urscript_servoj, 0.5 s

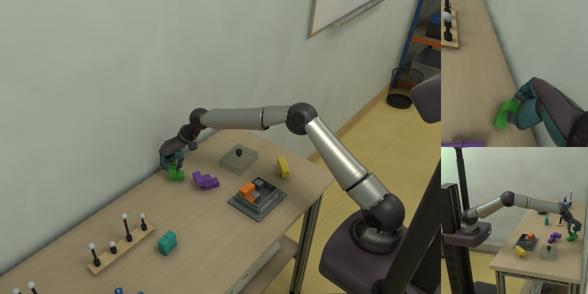R joints 3 62 33 48 -8 43 -37, 755 200 54, 0 0 -100, 69 73 0, 12, tips 15 27 124, 15 64 125, 6 44 70, -10 40 63, -21 40 56. Torso joints 620. Base. Camera -112 839 1008, 54 -56 -63, -72 -69 -1
servoj([0.0595, 1.0862, 0.5762, 0.8440, -0.1365, 0.7591, -0.6436])
rq_move(224)
set_thumb([0.015, 0.027, 0.124])
set_index([0.015, 0.064, 0.125])
set_middle([0.006, 0.044, 0.070])
set_ring([-0.010, 0.040, 0.063])
set_little([-0.021, 0.040, 0.056])
set_torso([0.620])
set_base([0.000, 0.000, 0.0000])

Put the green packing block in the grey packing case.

servoj([0.0964, 0.9919, 0.6213, 0.8725, -0.1316, 0.8489, -0.6613])
rq_move(255)
set_thumb([0.016, 0.043, 0.119])
set_index([0.017, 0.049, 0.120])
set_middle([0.006, 0.044, 0.064])
set_ring([-0.010, 0.041, 0.057])
set_little([-0.021, 0.041, 0.052])
